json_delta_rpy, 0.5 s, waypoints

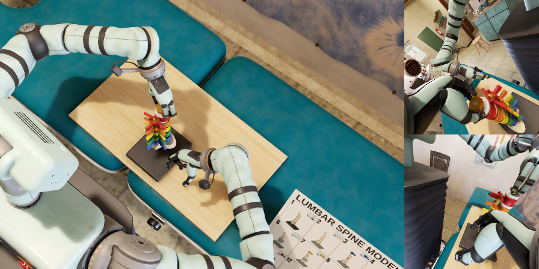R 331 -125 916, -45 9 -89, 17 98 1, 34, tips 12 7 104, 13 71 105, 5 36 62. L 420 2 1016, 0 1 -100, 25 97 1, 30, tips 13 -18 105, 20 -60 105, 6 -60 105. Camera -39 -423 2339, 33 21 -92, 62 -78 4

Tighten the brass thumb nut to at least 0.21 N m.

{"right": {"position": {"x": 0.0, "y": -0.2, "z": 0.0}, "grip": 0.43, "thumb": {"thumb_x": 0.1, "thumb_y": -0.2, "thumb_z": 0.0}, "middle": {"middle_x": 0.0, "middle_y": 0.0, "middle_z": 0.1}}, "left": {"position": {"x": -0.9, "y": 0.0, "z": -0.5}, "rotation": {"roll": -0.1, "pitch": 0.2, "yaw": 62.6}, "grip": 0.42, "thumb": {"thumb_x": 0.2, "thumb_y": 2.3, "thumb_z": -1.0}, "index": {"index_x": 0.0, "index_y": -1.6, "index_z": 0.5}, "middle": {"middle_x": 0.0, "middle_y": -1.3, "middle_z": 0.0}}}
